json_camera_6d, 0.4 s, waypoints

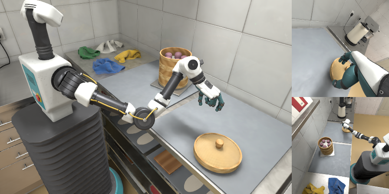R 297 40 927, 6 81 58, 86 26 -45, 63, tips 15 8 124, 24 86 125, 6 86 125, -10 41 66, -22 39 60. Base. Camera 759, 1 -82 -58
{"arm": {"position": [0.297, 0.040, 0.927], "rotation": [0.512, -0.525, 0.680, 0.857, 0.257, -0.447], "gripper": 0.063, "thumb": [0.015, 0.008, 0.124], "index": [0.024, 0.086, 0.125], "middle": [0.006, 0.086, 0.125], "ring": [-0.010, 0.041, 0.066], "little": [-0.022, 0.039, 0.060]}, "base": [0.000, 0.000, 0.000]}

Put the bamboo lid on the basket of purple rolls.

{"arm": {"position": [0.317, 0.119, 0.863], "rotation": [0.733, -0.396, 0.553, 0.681, 0.419, -0.601], "gripper": 0.064, "thumb": [0.015, 0.007, 0.124], "index": [0.024, 0.086, 0.125], "middle": [0.006, 0.086, 0.125], "ring": [-0.010, 0.041, 0.065], "little": [-0.021, 0.039, 0.060]}, "base": [0.000, 0.000, 0.000]}
